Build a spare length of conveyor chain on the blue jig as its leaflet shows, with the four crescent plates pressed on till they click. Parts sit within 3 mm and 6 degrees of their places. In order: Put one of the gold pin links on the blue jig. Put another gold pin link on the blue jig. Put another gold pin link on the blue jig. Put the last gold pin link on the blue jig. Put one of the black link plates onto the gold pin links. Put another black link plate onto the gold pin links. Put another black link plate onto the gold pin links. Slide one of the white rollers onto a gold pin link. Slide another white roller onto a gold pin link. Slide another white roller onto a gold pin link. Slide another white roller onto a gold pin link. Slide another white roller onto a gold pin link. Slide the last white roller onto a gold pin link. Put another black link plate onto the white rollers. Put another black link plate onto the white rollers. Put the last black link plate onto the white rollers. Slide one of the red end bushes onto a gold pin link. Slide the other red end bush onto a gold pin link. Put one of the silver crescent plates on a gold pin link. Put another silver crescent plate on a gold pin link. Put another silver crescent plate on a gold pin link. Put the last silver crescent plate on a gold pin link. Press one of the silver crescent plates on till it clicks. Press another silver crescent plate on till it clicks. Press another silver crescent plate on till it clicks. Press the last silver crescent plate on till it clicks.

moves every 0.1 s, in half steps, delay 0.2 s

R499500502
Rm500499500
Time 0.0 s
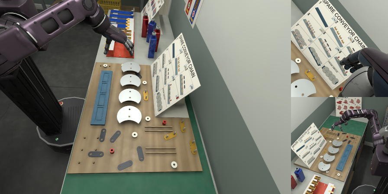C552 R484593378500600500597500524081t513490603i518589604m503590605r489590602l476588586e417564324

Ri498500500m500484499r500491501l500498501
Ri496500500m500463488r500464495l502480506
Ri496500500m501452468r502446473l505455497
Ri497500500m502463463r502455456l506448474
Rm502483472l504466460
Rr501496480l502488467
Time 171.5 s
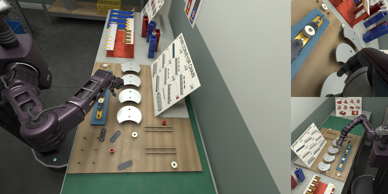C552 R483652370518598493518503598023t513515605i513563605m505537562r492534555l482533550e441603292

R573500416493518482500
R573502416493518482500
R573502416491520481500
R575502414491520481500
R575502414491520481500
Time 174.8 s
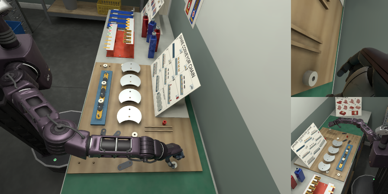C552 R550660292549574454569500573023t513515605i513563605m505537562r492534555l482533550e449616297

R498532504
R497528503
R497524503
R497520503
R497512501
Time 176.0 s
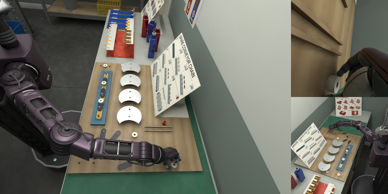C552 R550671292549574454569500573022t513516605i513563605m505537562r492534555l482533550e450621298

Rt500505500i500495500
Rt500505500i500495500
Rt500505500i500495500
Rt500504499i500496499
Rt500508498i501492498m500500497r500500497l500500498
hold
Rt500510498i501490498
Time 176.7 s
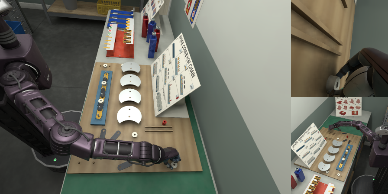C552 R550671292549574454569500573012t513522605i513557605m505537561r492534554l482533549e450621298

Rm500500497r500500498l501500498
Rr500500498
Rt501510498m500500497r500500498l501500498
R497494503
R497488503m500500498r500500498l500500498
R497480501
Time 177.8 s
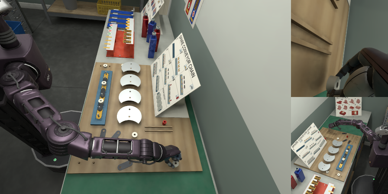C552 R550663292549574454569500573011t512523605i512557606m505537555r492534549l482533544e449617297

R474448537
R458458558499500502500e469480470
R445468574e462486467
R438478585
R436492590
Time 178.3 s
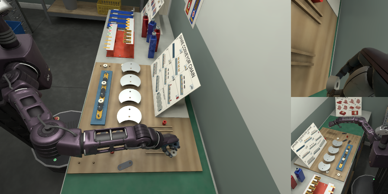C552 R541650305549574454569500573011t513523605i512557606m505537555r492534549l482533544e442610291

R437500593
R443508584
R452514567
R469512543
R485506520
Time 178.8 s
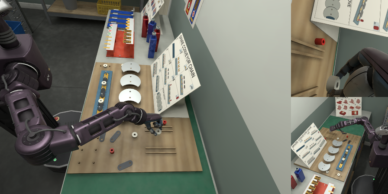C552 R528651325549574454569500573011t513523605i512557606m505537555r492534549l482533544e438610288

R495502507
hold
hold
hold
B499500500
B491503500
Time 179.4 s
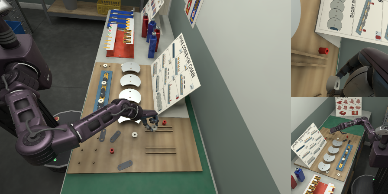C552 R527652326548574454569500573011t513523605i512557606m505537555r492534549l482533544e438610288

B478507501
R492494503501500498500 B463511501
B452514501
B447516501
B449516502
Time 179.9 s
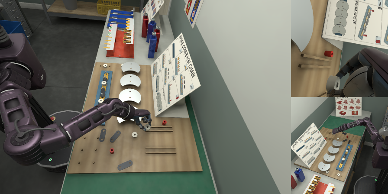C552 R513652327549574454569500573011t513523605i512557606m505537555r492534549l482533544e424610288

B456513501
B467510501
B483505500
R504504500
hold
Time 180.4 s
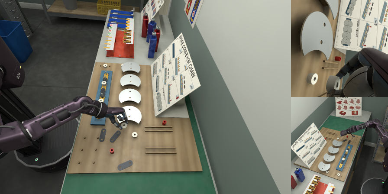C552 R491651327549574455568499573011t513523605i512557606m505537555r492534549l482533544e404610288

hold
hold
hold
hold
hold
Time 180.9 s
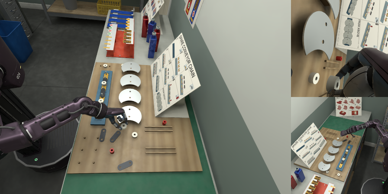C552 R492652327549574455568500573011t513523605i512557606m505537555r492534549l482533544e404611288

R485494520500494500500
R470490541500488500500
R456486564500482500500
R448488578500478500500
R442492586500474500500
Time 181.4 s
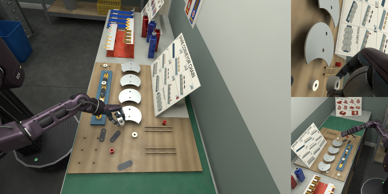C552 R487650334552574458563500578011t513523605i512557606m505537555r492534549l482533544e403610287

R439498587500474500500
R439502589500472500500e510490508
R439504589500472500500e515486515
R441506588500472500500
R442510586500474500500
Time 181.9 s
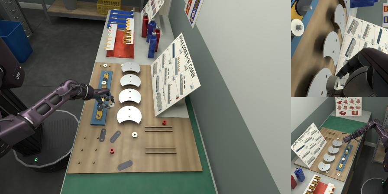C552 R471650359562574473540500591011t513523605i512557606m505537555r492534549l482533544e406609290

R445512579500476500500
R452516569502480501500
R462520554502486501500
R474524541500492500500
R483524525500496500500
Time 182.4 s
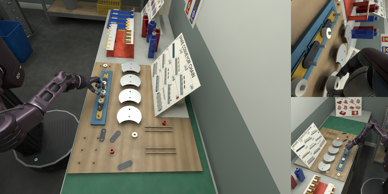C552 R460654376565574484525499597011t513523605i512557606m505537555r492534549l482533544e413608296

R490522513
R496512505500498500500
hold
hold
hold
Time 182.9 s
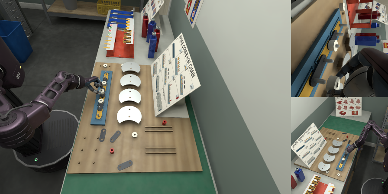C552 R458658379566574485522500597011t513523605i512557606m505537555r492534549l482533544e415610299

hold
hold
R500500500
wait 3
R499502502
R497504501e499496497
R497508501499500502500
R497510503
R497516501
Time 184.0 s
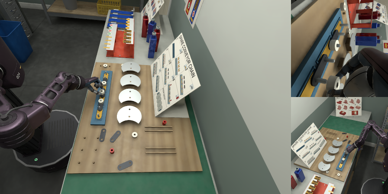C552 R458659379565574485522500597011t513523605i512557606m505537555r492534549l482533544e415609299

R497516501
R497518501
R499518502
R499518502
R499514502
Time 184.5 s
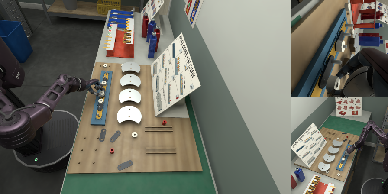C552 R458664379565574485523500597011t513523605i512557606m505537555r492534549l482533544e416612299

hold
R497502501
hold
hold
Rt500507498i501493498m500500499r500501499l500501500
Rt500502500i500498500r500501500
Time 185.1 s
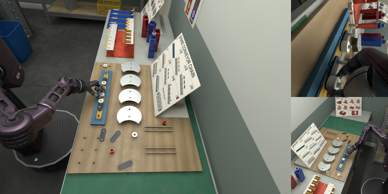C552 R458665379565575485523500597013t512522605i512558606m505537554r492534549l482534544e416613300

Rt500499500i500501500m500500501r500499500l500499500
Rt500497500i500503500m500500501r500499500l500499500
Rt500495500i500505500
Rt500491499i500508499m500499502r500500503l500500502
Rt500494499i500504499m500500505
Rt500497500m500500505l501499503
R499498502m500500505r500500502l500501503
R499492502t500501500r500500502l500501503
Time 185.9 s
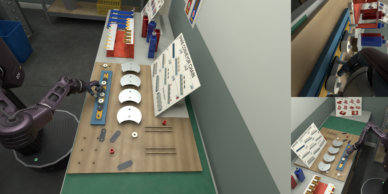C552 R458665379565575485523500597024t512514605i512564605m505537560r492533552l482532547e416613300

R499484502l500501502
R500472500r500500502
R502460496502500501500
R513456486501500503500l500500501
R526458470501500503500r500501501
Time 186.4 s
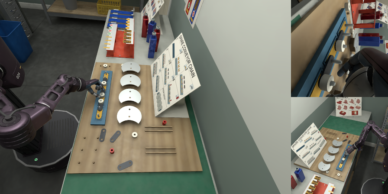C552 R458660379565575485522500597022t512515605i512564605m505536562r492533555l482533549e415610299

R545466450500500504500
R561476432501500507500e463490465
R570486421502500510500e467492471
R574492418502500510500
R574496418501500509500
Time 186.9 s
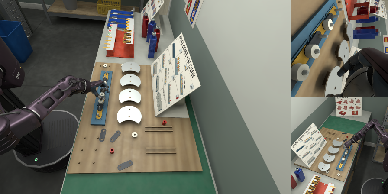C552 R470653365561578486522500597022t512515604i512564605m505536562r492534556l482533550e407607291

R574500418501502509500
R574502418501502509500
R573504420502500510500
R569506423501500507500
R565508428501500507500
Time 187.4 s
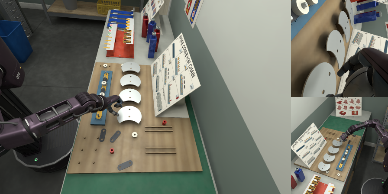C552 R490653343553584488523500597022t512515604i512564605m505536562r492534556l482533550e407609291

R557510437
R549512447500500504500
R538512457
R526510470
R513504486
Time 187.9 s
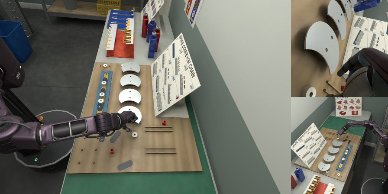C552 R504657327549587489523500597022t512515604i512564605m505536562r492534556l482533550e414613297

R502500494
R497498501500500500500
hold
hold
R499506502e501496503
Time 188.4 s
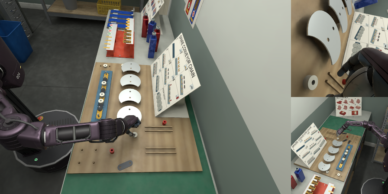C552 R506657325548587489523500597022t512515604i512564605m505536562r492534556l482533550e416614299

R499516502
R499526502
R497534501
R497534501498502499500
R497532503
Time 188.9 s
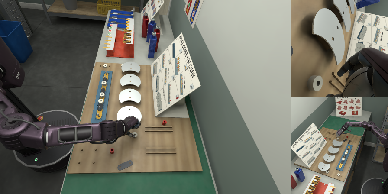C552 R506664325548587489523500597022t512515604i512564605m505536562r492534556l482533550e416615299

R497528503
R499522502
R497518501
R497514501
hold
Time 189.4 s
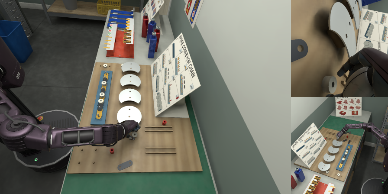C552 R506670325549587488524500597022t512515604i512564605m505536562r492534556l482533550e417618300

hold
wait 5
R497498503t500505500i500496501
hold
Rt500505500i500495500
Rt500504500i500493500
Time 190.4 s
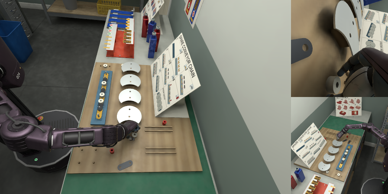C552 R506671325549587488524500597020t512517605i512563605m505536562r492534556l482533550e417619300

Rt500504500i500493500
Rt500504500
Rt501503499i501496499
Rt501507498i502492498m500501498r500500498l500500498
Rt501508498m500500497
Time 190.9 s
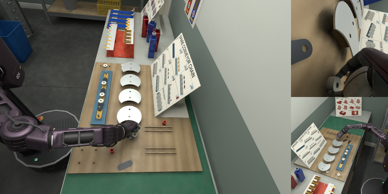C552 R506671325549587488524500597013t512521605i512557606m505536562r492534556l482533550e417619300

Rt500509498i501491498r500500497l501500498
R497498501m500500497l501500498
Rt500506499i500494499r500500498
Ri500495499m500500498r500500498l500500498
R497494501
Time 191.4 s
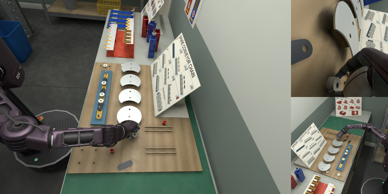C552 R506671325549587488524500597013t512521604i513556606m505537558r492534552l483533547e417619300

R499488502m500500499r499501499
R499478502
R497468501
R497456501
R497446501
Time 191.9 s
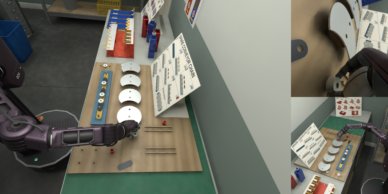C552 R506667325549587488524500597013t512521604i513557606m505537557r491535551l482533546e416617299

R490442509500502500500e492470492
R475444518500506500500e478464480
R454452533500514500500
R430464548499522502500
R413478563499528502500e452484458
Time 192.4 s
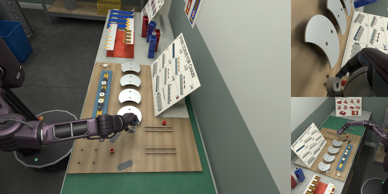C552 R499653329548587484530501595013t512521604i513557606m505537557r491535551l482533546e412610295

R403488570502532501500t501506499i501494498
R402496572502532501500t501507499i501493498r500500499l500501499
R402498572500534500500t501508498i501492498m500500499
R408502570500532500500t501509498i501492498r500501498
R414506566502530501500m500501498l500500499
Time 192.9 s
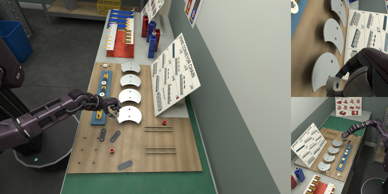C552 R475651346542586471556501583012t513521605i513556605m505537556r491535550l482534545e403607288

R427514556502524501500
R440520544500516500500r500500499
R459524530500510500500
R475526518
R488520508501502503500
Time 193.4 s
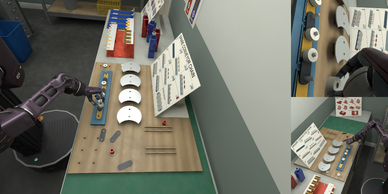C552 R460655357537586466568500573013t513522604i513556605m505538555r491535549l482534544e407606292

hold
hold
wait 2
R499500502
R501502503
hold
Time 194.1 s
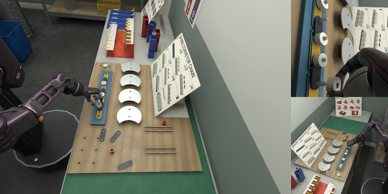C552 R459657358536587466569500573013t513522604i513556605m505538555r491535549l482534544e408606292

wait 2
R497502501498500499500
R497504501
R497508501498500499500
R497512501
R497516501
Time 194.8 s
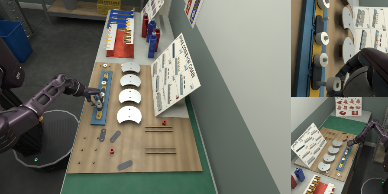C552 R459658358536587465569501573013t513522604i513556605m505538555r491535549l482534544e409607293

R497516501
R499518502499500497500e502500501
R499520502
R499518502
R497514501
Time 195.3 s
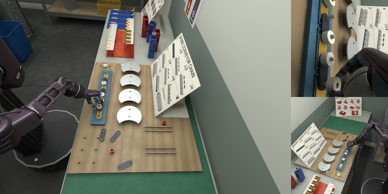C552 R459663358537586465569500573013t513522604i513556605m505538555r491535549l482534544e410607293

hold
hold
hold
Rt500504499i500496499
Rt501500500i500499500
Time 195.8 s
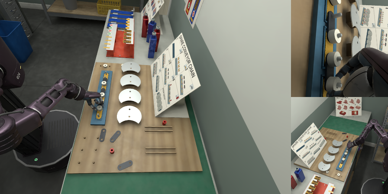C552 R459665358537586465569500573013t513522604i513557605m505538555r491535549l482534544e410608293

Rt500498500i500502500
Rt500496500i500504500
Rt499494500i500507500m500500502r500500502l500500501
Rm500499504r500500503l501499502
Rt500497500i500503500m500499506l501498503
Rr500500503
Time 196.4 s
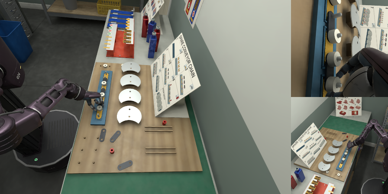C552 R459665358537586465569500573022t513516605i512563606m505537556r491535550l482534545e410608293

R499496502m500500504l500499502
R499488502
R499476502r500500502l500500501
R498462504l500500501
R497456516501500503500
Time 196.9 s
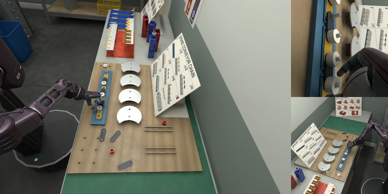C552 R459664358537586465569500573023t513515605i512564606m505537562r492535553l482532548e409608293

R497456538504500506500r500499501
R496464566508500508500l501501501
R492472590511500511500e543460564
R492484607513500514500r500499501e549462579
R491490614515500515500e547470585
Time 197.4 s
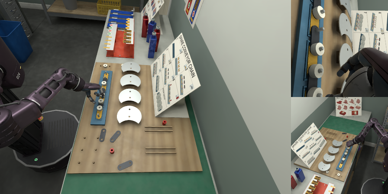C552 R458654367533589468569500573023t513515605i513564606m505537562r492534555l482532549e415600302

R490496615515500515500
R490496615515500515500
R490500615515500515500
R490500617515500515500e528500588
R490502615515500515500e522502587
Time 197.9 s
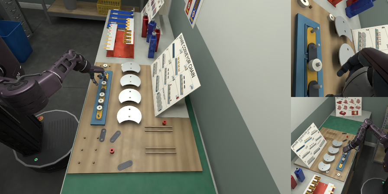C552 R456652400519596481569501573023t513515605i513564606m505537562r492533556l483533550e426595325

R490502615517500516500e518508586
R490506611516500513500e514516584
R491508603514498513500e509516577
R492510592511498509500e505520571
R492510581510500507500
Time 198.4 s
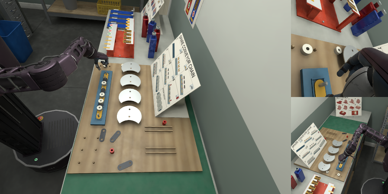C552 R454654427506600493569501572023t513515605i513564606m505537562r492533556l483533550e431598348

R494512565507500505500
R495512552505500504500
R497508533504500502500
hold
hold
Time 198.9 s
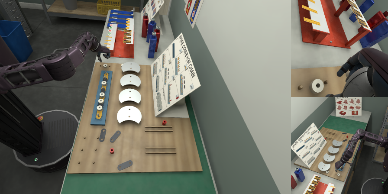C552 R452657446500600499569501573023t513515605i513564606m505537562r492533556l483533550e431603362

hold
hold
R497508501
R497518501
R497530501
